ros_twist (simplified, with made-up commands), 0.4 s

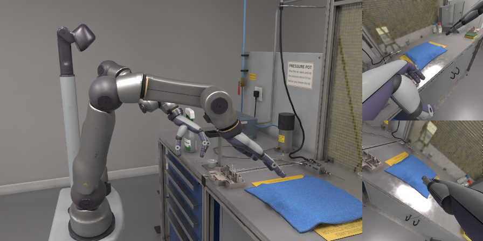R 456 -434 1066, -13 -1 -99, 99 3 -13, 33, tips 61 114 82, 33 159 105, 6 170 111, -22 161 106. L 398 -113 1045, -15 -35 -93, -96 29 5, 70, tips 16 -8 137, 26 -94 138, 6 -94 138, -16 -95 134. Camera 70 -1231 1443, 25 94 -23, 97 -25 -1

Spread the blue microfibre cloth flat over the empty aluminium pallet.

finished: true
